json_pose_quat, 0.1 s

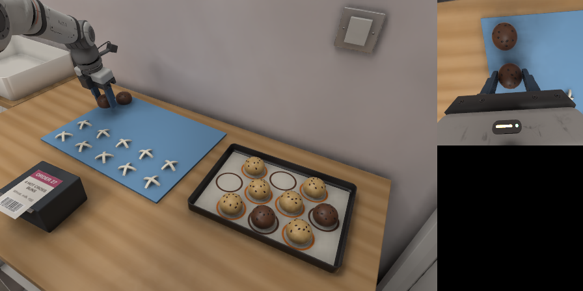R 731 354 53, 17 -1 -99, 0 -100 1, 52. Base. Camera 182 -363 558, 68 37 -63, 50 -86 4
{"arm": {"position": [0.731, 0.354, 0.053], "rotation": [0.004, 0.996, 0.000, 0.086], "gripper": 0.052}, "base": [0.000, 0.000, 0.000]}

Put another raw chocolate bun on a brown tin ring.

{"arm": {"position": [0.733, 0.312, 0.081], "gripper": 0.049}}
